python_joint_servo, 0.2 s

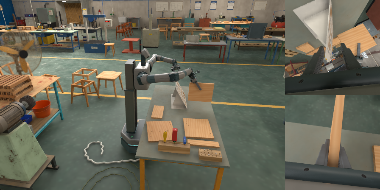R joints 109 30 -104 98 -108 71 -106, 761 -136 254, 57 -1 -82, -2 -100 0, 18. L joints 119 86 -119 121 -39 47 97, 494 285 259, 24 -84 -49, 94 8 33, 50. Torso joints 623. Base. Camera 434 -2355 1220, -15 89 -44, 99 16 -1
right.servo_j([1.907, 0.521, -1.823, 1.711, -1.885, 1.240, -1.848])
right.gripper.move(0.018)
left.servo_j([2.076, 1.493, -2.076, 2.109, -0.683, 0.812, 1.700])
left.gripper.move(0.050)
torso.move(0.623)
base.move(0.000, 0.000, 0.000)

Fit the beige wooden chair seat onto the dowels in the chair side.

right.servo_j([1.910, 0.522, -1.822, 1.717, -1.890, 1.242, -1.843])
right.gripper.move(0.000)
left.servo_j([1.883, 1.486, -2.094, 2.100, -0.291, 0.732, 1.105])
